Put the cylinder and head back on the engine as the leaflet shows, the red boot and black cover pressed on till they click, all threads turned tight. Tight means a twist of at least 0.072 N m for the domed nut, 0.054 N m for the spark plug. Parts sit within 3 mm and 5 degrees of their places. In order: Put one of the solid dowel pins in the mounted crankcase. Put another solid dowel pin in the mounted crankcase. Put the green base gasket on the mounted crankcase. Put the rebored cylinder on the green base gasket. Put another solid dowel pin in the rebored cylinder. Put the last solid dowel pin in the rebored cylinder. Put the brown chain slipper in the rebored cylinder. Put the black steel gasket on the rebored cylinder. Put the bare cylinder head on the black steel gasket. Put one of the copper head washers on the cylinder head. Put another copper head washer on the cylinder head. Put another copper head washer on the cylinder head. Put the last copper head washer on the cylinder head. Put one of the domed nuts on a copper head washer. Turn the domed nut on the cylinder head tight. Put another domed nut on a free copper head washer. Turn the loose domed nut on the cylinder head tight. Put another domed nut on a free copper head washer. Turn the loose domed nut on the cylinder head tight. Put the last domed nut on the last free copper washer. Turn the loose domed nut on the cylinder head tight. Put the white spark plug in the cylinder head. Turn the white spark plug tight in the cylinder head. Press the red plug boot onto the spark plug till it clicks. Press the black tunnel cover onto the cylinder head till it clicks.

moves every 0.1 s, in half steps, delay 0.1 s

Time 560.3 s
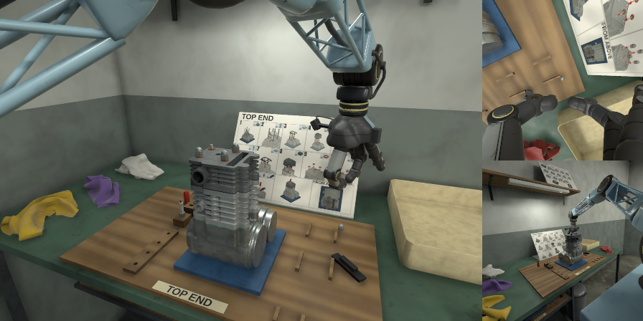C519 R563571401505600503584494554016t500479658i530625657m500519660r470625657e490469314

R501520503500586500500
R501520503500586500500
R501520503500586500500e487506532
R501518503500586500500e487508527
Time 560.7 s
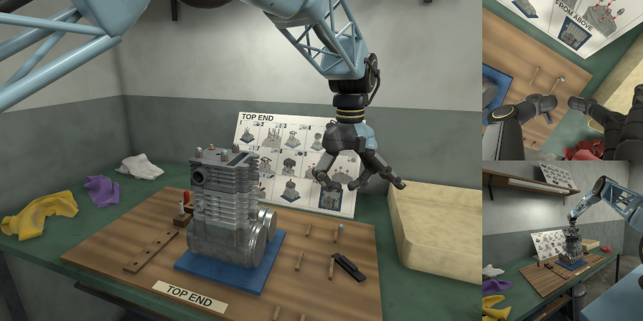C519 R564575402506600500600494494016t500479658i530625657m500519660r470625657e487470321

R501520503500588500500e490512531
R501522503500588500500e490514531
R501520503500586500500
R502518501500586500500
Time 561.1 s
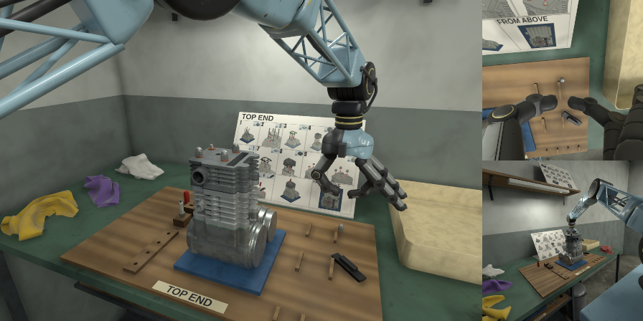C519 R564580402504600496578494437016t500479658i530625657m500519660r470625657e485472327

R502518501500586500500
R501524503500584500500
R502540501500570500500
R502558501500552500500
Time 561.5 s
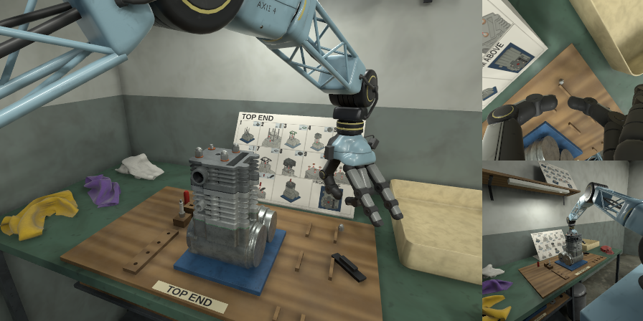C519 R564584402501600494528494404016t500479658i530625657m500519660r470625657e483477333

R503564499500530500500e510532510
R500554500e511526506
R500532500e506514501
Re500504500
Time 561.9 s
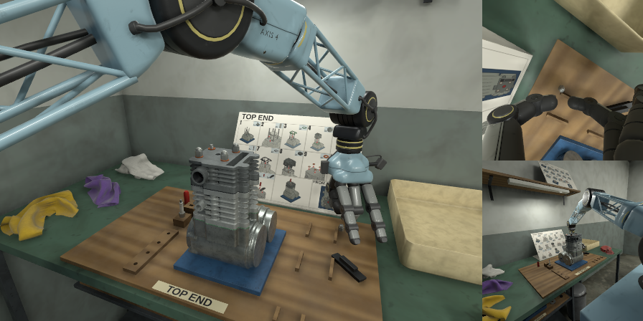C519 R564596402500600494510494401016t500479658i530625657m500519660r470625657e485482335

hold
hold
R500484500500490500500
R500472500500476500500
